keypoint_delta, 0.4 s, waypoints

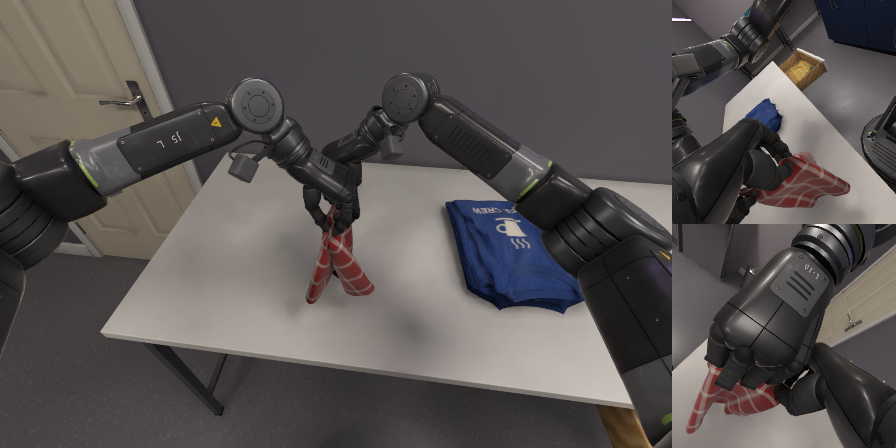R 5 383 457, 0 100 0, -98 0 19, 3, tips 18 40 123, 21 58 125, 3 59 125, -13 54 122, -28 56 109. L -9 375 370, 0 100 0, -99 0 16, 1, tips 15 -40 123, 20 -56 125, 4 -57 125, -12 -53 122, -27 -54 109. Base. Head -3 45. Camera 1486, 0 71 71, 100 0 0

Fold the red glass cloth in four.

R501495500494499501503499499t499510496i500491497m500496499r500500500l500501500 L499493501506500498497500500t501487495i500508497m500505498r500501500l500500500 B500499500
